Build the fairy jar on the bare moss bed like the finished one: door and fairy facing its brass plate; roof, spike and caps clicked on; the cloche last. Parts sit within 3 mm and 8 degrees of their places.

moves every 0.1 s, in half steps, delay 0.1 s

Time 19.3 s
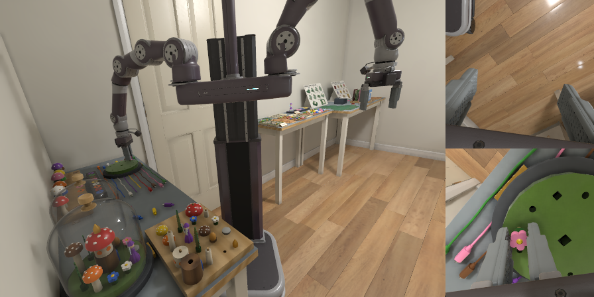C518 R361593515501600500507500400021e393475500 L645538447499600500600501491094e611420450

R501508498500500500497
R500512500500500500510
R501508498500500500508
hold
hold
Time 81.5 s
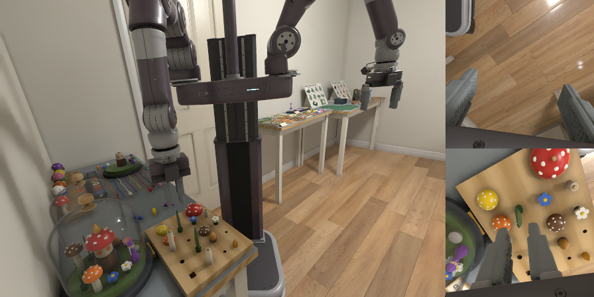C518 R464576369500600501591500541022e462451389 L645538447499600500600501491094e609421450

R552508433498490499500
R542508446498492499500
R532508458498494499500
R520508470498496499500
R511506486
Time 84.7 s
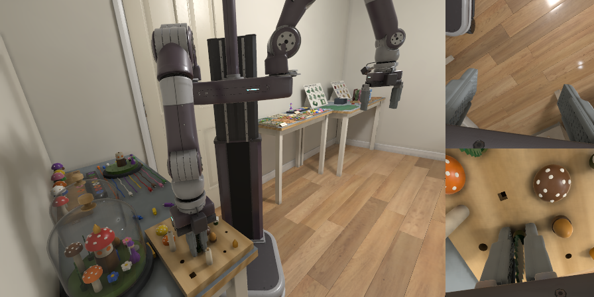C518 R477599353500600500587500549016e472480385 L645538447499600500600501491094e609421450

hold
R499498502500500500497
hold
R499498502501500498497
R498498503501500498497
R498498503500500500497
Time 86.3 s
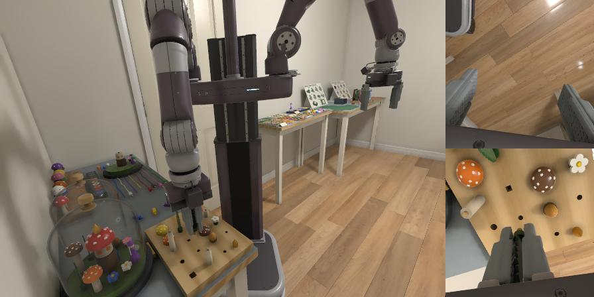C518 R476582355500600500587500549013e471462386 L645538447499600500600501491094e609421450

R438462573
R428478583
R425488588
R424494589
R424496589e433482511 Le498500499
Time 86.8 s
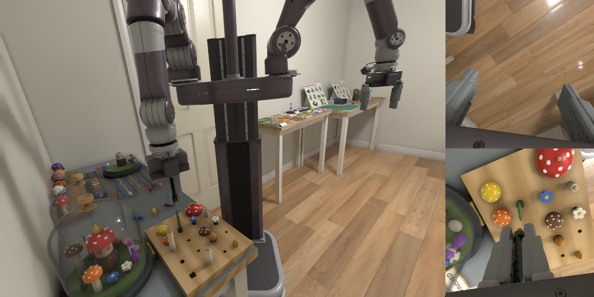C518 R460573372500600500587500549013e459447391 L645538447499600500600501491094e609421450

R424496589
R424496589
R424498589
R424498589
R424496589
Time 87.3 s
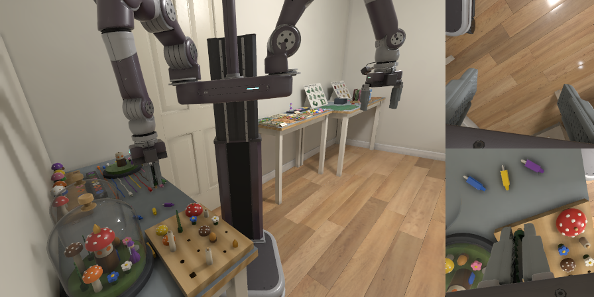C518 R440572395501600500587499549013e439444397 L645538447499600500600501491094e609421450

R424496589
R424496589
R424496589
R425496588502502501500
R425498588
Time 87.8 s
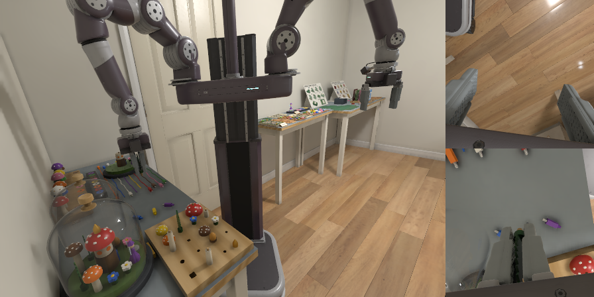C518 R420570418501600500587499549013e414443414 L645538447499600500600501491094e609421450

R424498589
R424496589
R425496588
R423496587
R426496586
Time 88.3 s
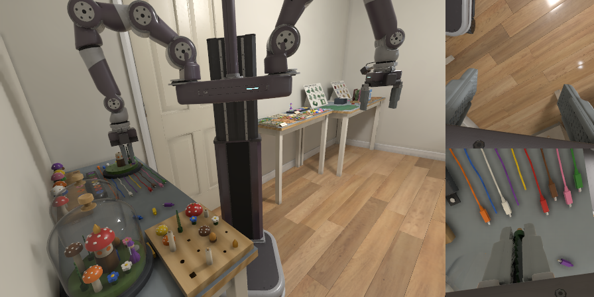C518 R400570441501600499587499548013e397442442 L645538447499600500600501491094e609421450

R425496588
R423496587
R424496585
R423496587
R422494588
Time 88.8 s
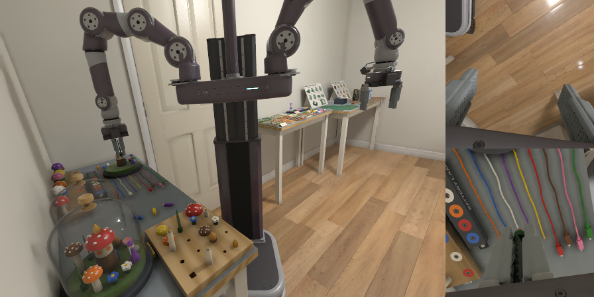C518 R380569464501600500587499548013e392442465 L645538447499600500600501491094e609421450

R424494589
R424496589
R425496588
R426496586
R428496583
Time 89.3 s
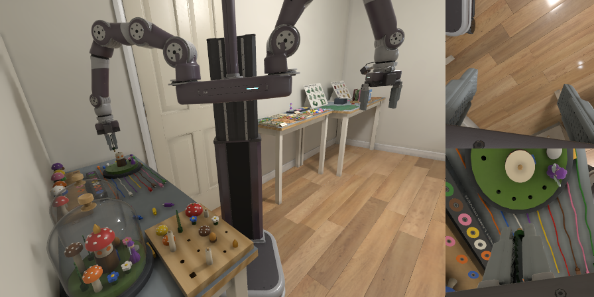C518 R360568487501600499587499548013e390448481 L645538447499600500600501491094e609421450

R433500577
R446512563
R458528547
R474552529
R485572514
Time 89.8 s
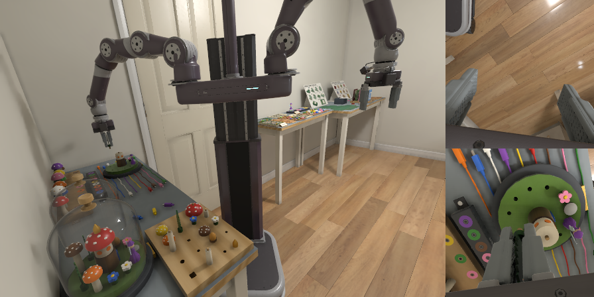C518 R344570505501600499587499548013e388462490 L645538447499600500600501491094e609421450

R492576505
R499570502
R500556500
R501540498
R499522497
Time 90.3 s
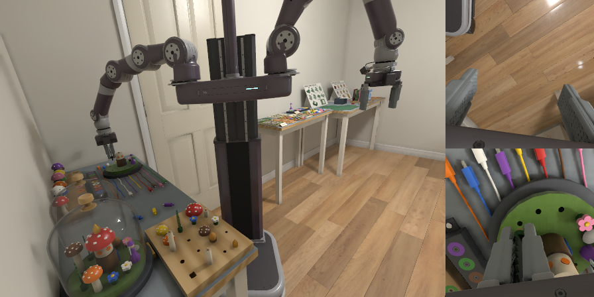C518 R342588507501600500587499548013e388482491 L645538447499600500600501491094e609421450

hold
hold
hold
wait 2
R502498497
R503498495
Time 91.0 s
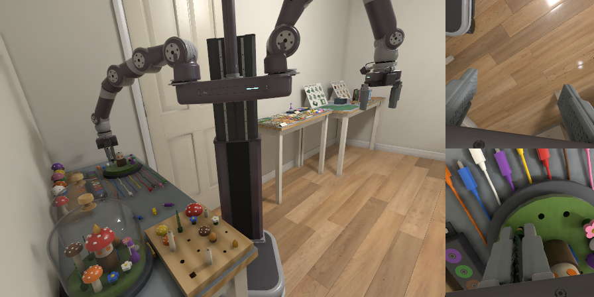C518 R342591507501600500587499548013e389485491 L645538447499600500600501491094e609421450

hold
hold
hold
R503504499
R503510499
R501514498
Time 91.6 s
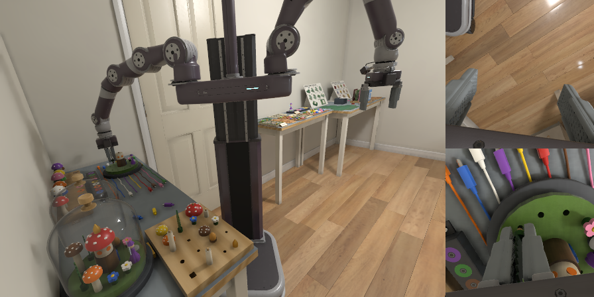C518 R342591506501600500587499548013e389485491 L645538447499600500600501491094e609421450

R501512498
hold
hold
hold
R501506498
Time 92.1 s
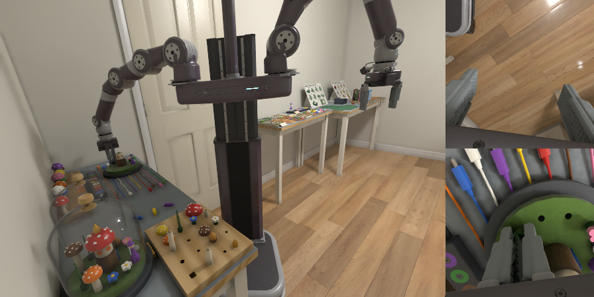C518 R342594506501600500587499548013e389488491 L645538447499600500600501491094e609421450

R501514498500500500508
hold
R501504498
R498498499
R499494497
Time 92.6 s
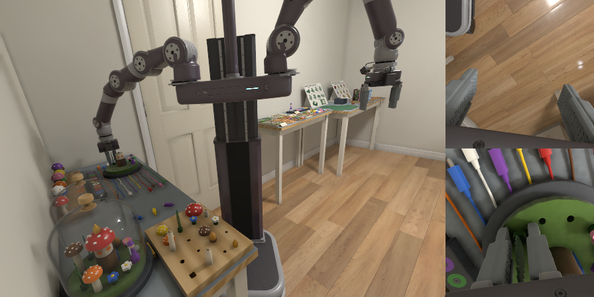C518 R343596506501600500587499548021e390490490 L645538447499600500600501491094e609421450

R501478498
R501458498
R501432498
R501414498
R506408494
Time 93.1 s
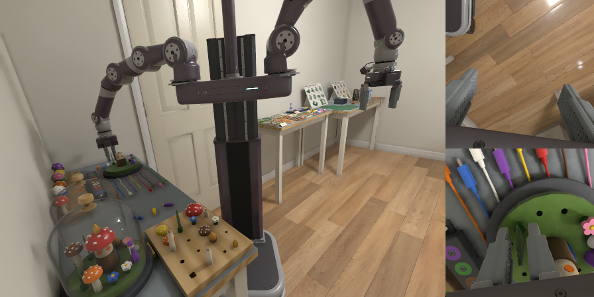C518 R342588506500600500587500548021e388480491 L645538447500600500600501491094e609421450

R510414487
R522434471501502498500
R534454455501504498500
R549474434498504499500
R561484417498504499500
